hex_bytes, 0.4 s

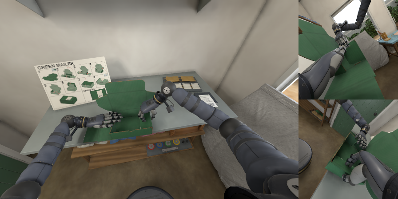R -9 520 370, 0 100 1, -99 0 -16, 30, tips 15 23 124, 24 68 125, 6 69 125, -10 40 66, -22 39 60. L -229 582 342, 61 79 4, -78 60 -17, 27, tips 48 -106 74, 26 -144 97, 4 -153 102, -18 -145 98, -39 -123 85. Base. Camera 1427, 0 70 71, 100 0 0

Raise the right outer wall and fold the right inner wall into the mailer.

7FF7E785F800800800C6C8008267FA7FA7EC7FA7FB7E97F480180C7E580080D7DC7FE7FB7FB800800800A2D81380D7FF8008008008008008008008008007FD80D809800800800
